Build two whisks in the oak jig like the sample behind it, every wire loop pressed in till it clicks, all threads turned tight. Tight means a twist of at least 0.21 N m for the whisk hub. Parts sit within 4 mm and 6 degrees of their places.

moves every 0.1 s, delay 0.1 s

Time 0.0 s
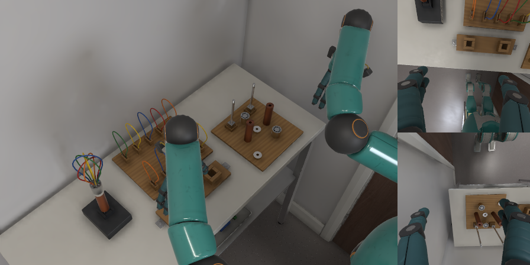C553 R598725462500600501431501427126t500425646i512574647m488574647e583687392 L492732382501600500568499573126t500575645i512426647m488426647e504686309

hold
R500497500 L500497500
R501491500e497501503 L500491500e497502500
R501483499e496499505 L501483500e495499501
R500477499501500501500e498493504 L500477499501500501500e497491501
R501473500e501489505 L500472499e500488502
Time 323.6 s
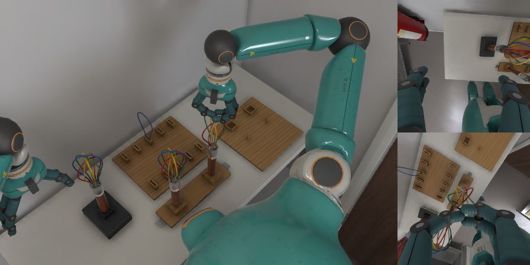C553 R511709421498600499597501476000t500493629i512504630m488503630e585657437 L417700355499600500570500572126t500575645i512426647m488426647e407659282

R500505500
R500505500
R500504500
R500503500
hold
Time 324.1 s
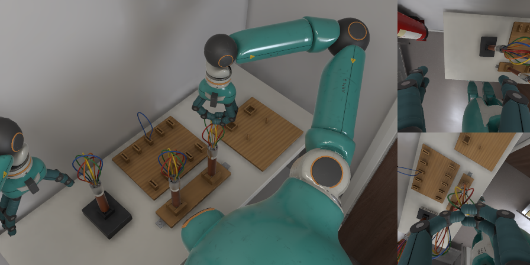C553 R511712421498600499597501476000t500493629i512504630m488503630e585658437 L417700355499600500570500572126t500575645i512426647m488426647e407659282

hold
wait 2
R500503500t500506496i500495497m500496498
R500506500t500511492i500491494m500492495
R500508500t500514490i500488492m500489493
R500510500
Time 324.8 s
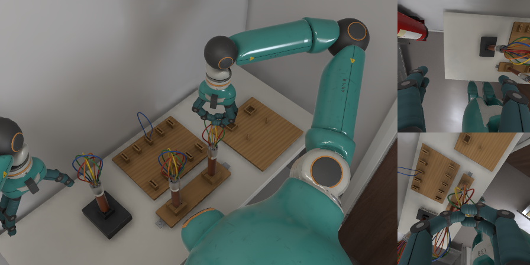C553 R511713421498600499597502476000t500494628i512504629m488500629e585658437 L417700354499600500570500572126t500575645i512426647m488426647e407659282

R500512500
R501513501m500493495
hold
R502512500
hold
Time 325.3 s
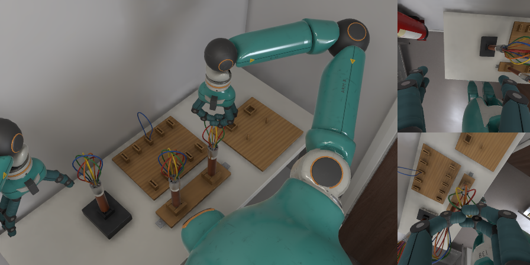C553 R510714421497600500597502476000t500495626i512505627m488499627e585658437 L417700354500600500570500572126t500575645i512426647m488426647e407659283

hold
R502506501t500512494
R502501501t500506497i500493498m500500498
R501501500t500494501i500506501m500512502
R500501500t500485504i500513502m500514502
Rt500483504i500514502m500518503
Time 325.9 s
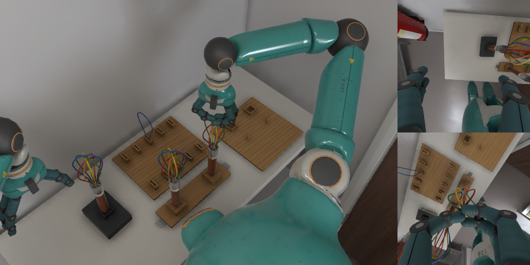C553 R511714421498600499597501476008t500486629i512512629m488510629e585659437 L417700355499600500570500572126t500575645i512426647m488426647e407659283

R500498500t500488502i500512502
R500487500t500496500i500506501
R498477502
R486480510500501500500e487491501
R472488519500502500500e474492503
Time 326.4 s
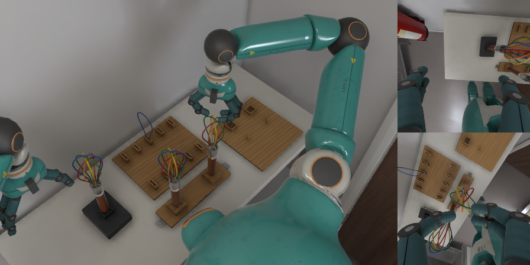C553 R509707423498600499597502475024t500478630i512520631m488520631e583656437 L417699354499600500570500572126t500575645i512426647m488426647e407659282

R462499525500502499500
R457507529500502499500
R457514529500502500500
R459520528501502500500
R462528526501502500500
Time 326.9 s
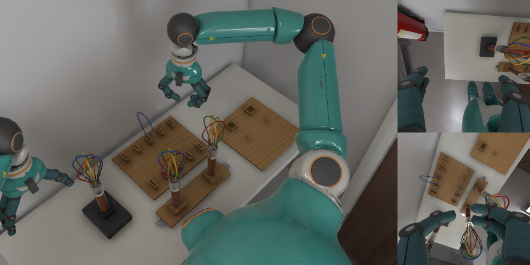C553 R487711437500600498596500472024t500479630i512520631m488520631e562658440 L417700355499600500570500572126t500575645i512426647m488426647e407659283

R466535523
R467539522501502501500e469516502
R468539522501502501500
R470537521501502500500
R472536520
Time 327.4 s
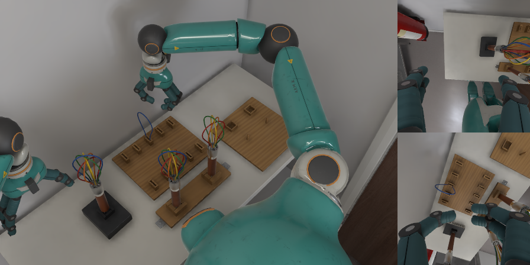C553 R469730449500600499595499468024t500479630i512520631m488520631e543668441 L417700354499600500570500572126t500575645i512426647m488426647e407659283

R475530517
R481524513500501501500
R488516508
R493510505501501500500
R496505502
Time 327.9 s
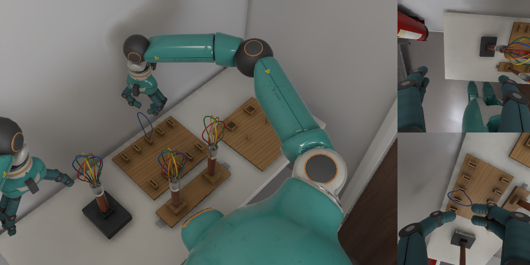C553 R460741456500600499594500467024t500479630i512520631m488520631e533675439 L417700355499600500570500572126t500575645i512426647m488426647e407659283

R499502501
hold
hold
hold
R497507498
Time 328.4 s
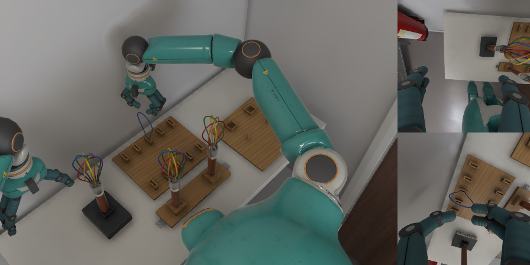C553 R460742456500600500594500467024t500479630i512520631m488520631e532675439 L417700355499600500570500572126t500575645i512426647m488426647e407659283

R495513496500499500500
R496516497
R499513499
R500511500
R500508500
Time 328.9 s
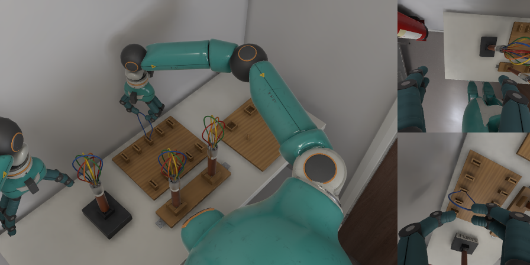C553 R459749455500600500595500468024t500479630i512520631m488520631e531679439 L417700355499600500570500572126t500575645i512426647m488426647e407659283

R500505500
hold
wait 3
Rt500507500i500495500m500495500
hold
Ri500495500m500495500
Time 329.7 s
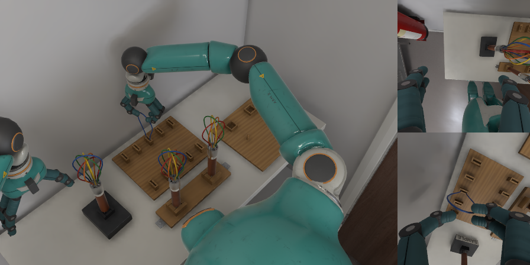C553 R459750455500600500595500468017t500483630i512517631m488517631e531679439 L417700355499600500570500572126t500575645i512426647m488426647e407659283

Rt500503500i500495500m500495500
Rt500502500i500495500m500495500
Rt500503500i500495500m500495500
Rt500503500i500495500m500495500
Rt500504500i500495500m500495500
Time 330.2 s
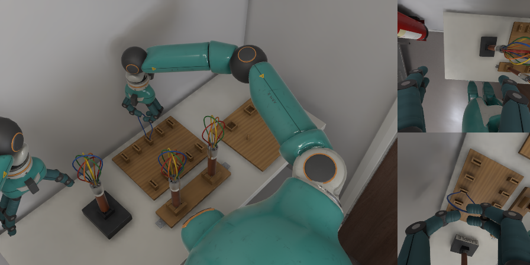C553 R459750455500600500595500468006t500487630i512511631m488511631e531679439 L417700355499600500570500572126t500575645i512426647m488426647e407659283

Rt500504500i500495500m500495500
Rt500505500i500495500m500496500
Rt500505500
Rt500502498i500498499m500498499
R500496500t500503497i500496498m500496498
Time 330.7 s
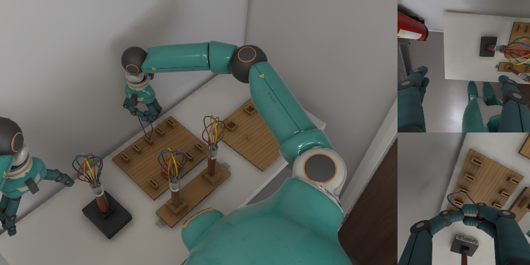C553 R459750455500600500595500468000t500493630i512505631m488505631e531679439 L417700355499600500570500572126t500575645i512426647m488426647e407659283

R500487500
R500478500
R500474500
R505469497500498500500
R514462492500495500500
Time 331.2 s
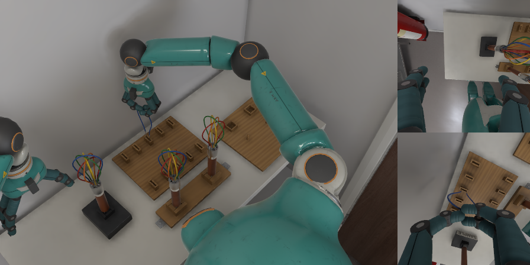C553 R459738454500600500595500469000t500493629i512504631m488503630e532674439 L416700355499600500570500572126t500575645i512426647m488426647e407659283

R521458487500492500500
R525457485500491500500e527474502
R526457484500490500500e528475500
R527458483499490499500e527479499
R527457483499490499500e525479497
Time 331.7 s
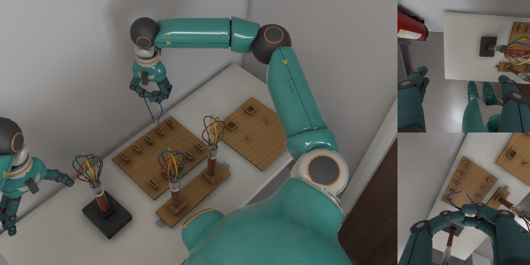C553 R471717447499600500599501483000t500493629i512504630m488503630e547661440 L417700354499600500570500572126t500575645i512426647m488426647e407659282

R527458483499490499500
R526456483500490500500
R526457484500490500500
R527458484500490499500
R527458483499490499500
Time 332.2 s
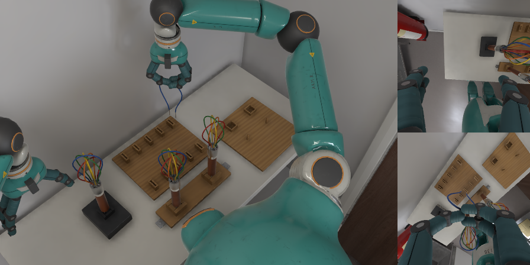C553 R485694438499600500600501502000t500493629i512504630m488503630e560652437 L417700355499600500570500572126t500575645i512426647m488426647e407659283

R527458483499489500500
R528459483500489500500e517484492
R531467481500489499500e522483489
R533480478500487499500e527489491 Le500500500
R532490479500487500500
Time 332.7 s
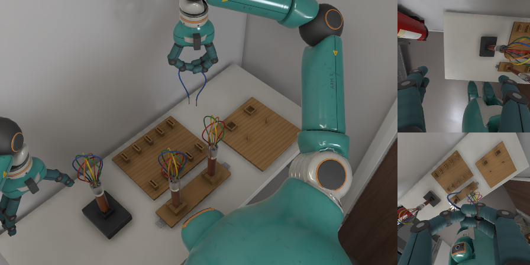C553 R501673428499600500597501523000t500493629i512504630m488503630e572644432 L417699354499600500570500572126t500575645i512426647m488426647e407658282

R527501484499490499500
R519499489500493500500
R510505494
R503506497499499499500
R500504499
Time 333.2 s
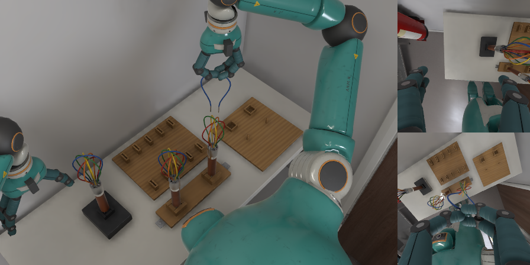C553 R512673421499600499593501536000t500493629i512504630m488503630e579646433 L417700354499600500570500572126t500575645i512426647m488426647e407659283

hold
hold
hold
hold
R499501500
R499503500500500501500
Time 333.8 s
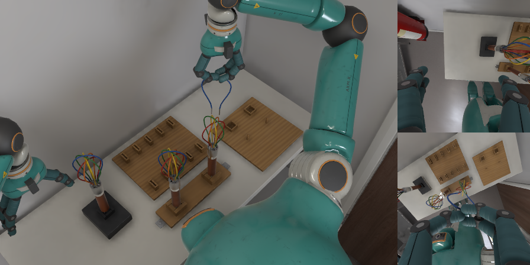C553 R512674421500600499593501536000t500493629i512504630m488503630e579646433 L417700355499600500570500572126t500575645i512426647m488426647e407659283

R500508500
R500513500
R500519500
R500524500
R500533500
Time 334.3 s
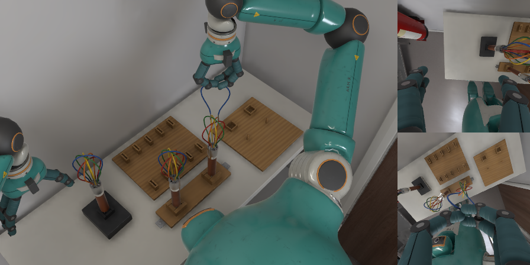C553 R512683421499600499593501536000t500493629i512504630m488503630e581649434 L417700355499600500570500572126t500575645i512426647m488426647e407659283

R500540500e509510503
R500540501e509510503
R500536500e507508502
R500530500
R499521500
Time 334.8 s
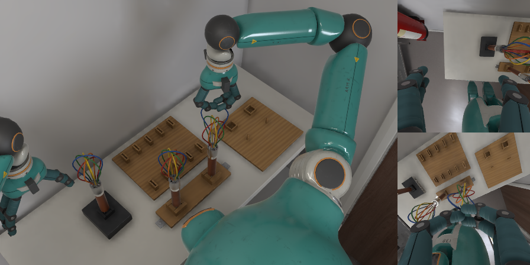C553 R512702421499600499593501536000t500493629i512504630m488503630e585654436 L417700355499600500570500572126t500575645i512426647m488426647e406659283

R500515500
R500510500
R500505500
hold
hold
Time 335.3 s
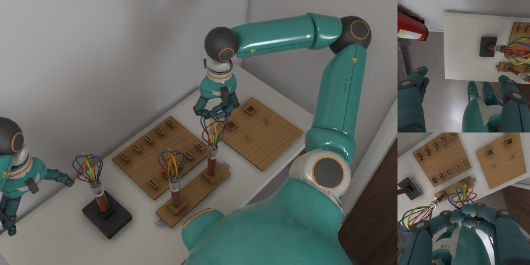C553 R512707421499600499593501536000t500493629i512504630m488503630e585656436 L417700355499600500570500572126t500575645i512426647m488426647e407659283

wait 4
R501500500500499501500
R501501500
R501503500
R500505500
R500506500
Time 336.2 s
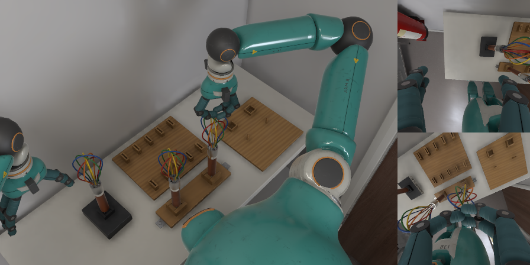C553 R512708421498600499593502537000t500493629i512504630m488503630e586656436 L417700355499600500570500572126t500575645i512426647m488426647e407659283

R500505499
R500505500
R500504500
hold
R500501500
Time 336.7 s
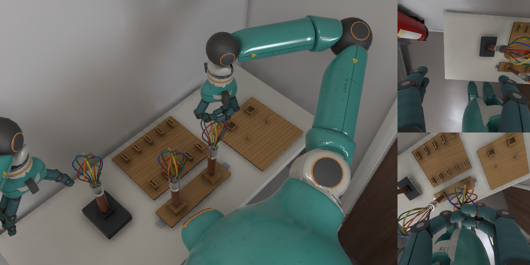C553 R512710421498600499593502537000t500493629i512504630m488503630e586657436 L417700355499600500570500572126t500575645i512426647m488426647e407659283

hold
hold
hold
R500503500t500506496i500495497m500496498
R500507500t500511492i500491494m500492495
R500509500t500515489i500488492m500489493
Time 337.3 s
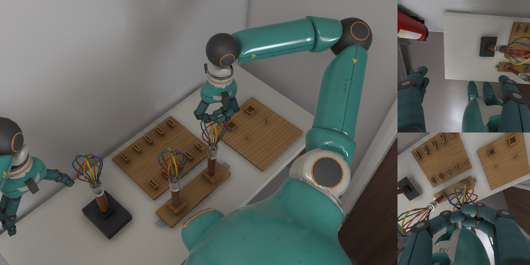C553 R512712421498600499593502537000t500494628i512504630m488501629e586657436 L417700354499600500570500572126t500575645i512426647m488426647e407659283

R500511500
R500513500
R501514500
Rt500513492m500493495
R502513501
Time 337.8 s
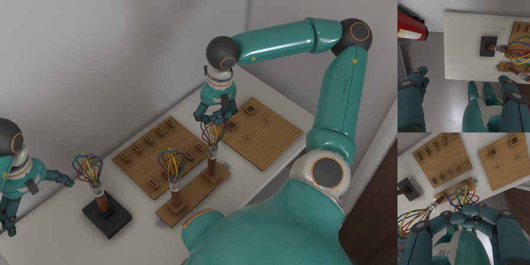C553 R511713421497600500593503537000t500495626i512505627m488499627e586658437 L417700354500600500570500572126t500575645i512426647m488426647e407659283

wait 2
R502506500t500511495i500488497m500494497
R502501500t500504498i500495499m500502499
R501501501t500490503i500509502m500515502
R500501500499500500500t500482503i500518502m500519502
Rt500480504m500522502
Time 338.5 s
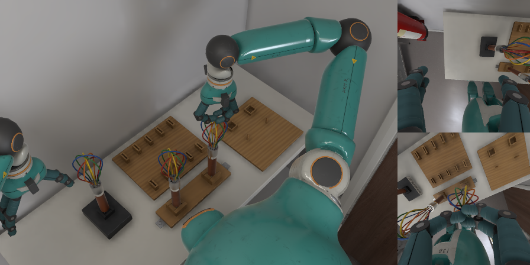C553 R512712421498600499593502537007t500487629i512512629m488510629e586658437 L417700355499600500570500572126t500575645i512426647m488426647e406659283

R500498499t500486502i500514501m500515501
R500488500
R501476499i500503500
R502468489i500501500
R504464477500500499500t500501499
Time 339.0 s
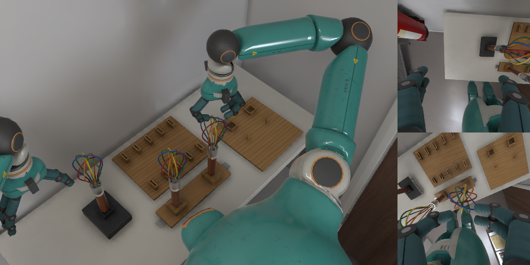C553 R512705420498600498593503537035t500473631i512525630m488525630e586655436 L417699355499600500570500572126t500575645i512426647m488426647e407659283

R505465469t500501499e493482493
R505470467501500499500e492481492
R505476470
R504483477500500498500
R503487485
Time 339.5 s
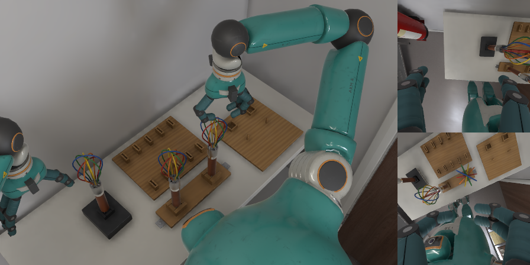C553 R515689405499600500593501537034t500474630i512525630m488525630e582647432 L417700354500600500570500572126t500575645i512426647m488426647e406659283

R502493491
R500497496
hold
hold
R500501500
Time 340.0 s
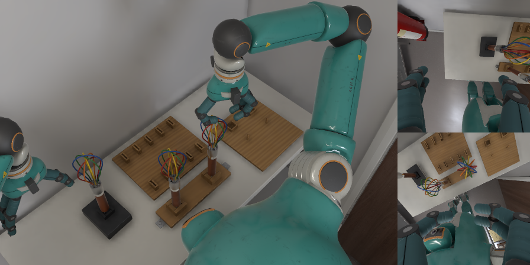C553 R515686401500600500593500537034t500474630i512525630m488525630e581646432 L417700355499600500570500572126t500575645i512426647m488426647e406659283

hold
hold
hold
hold
hold
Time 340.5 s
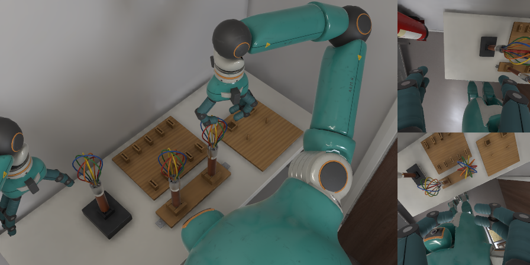C553 R515686401500600500593500537034t500474630i512525630m488525630e581646432 L417700355499600500570500572126t500575645i512426647m488426647e406659283

hold
hold
hold
hold
hold
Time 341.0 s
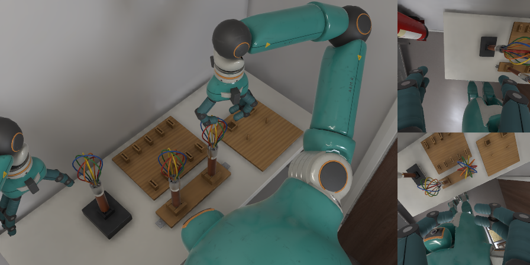C553 R515686401500600500593500537034t500474630i512525630m488525630e581646432 L417700355499600500570500572126t500575645i512426647m488426647e406659283

done
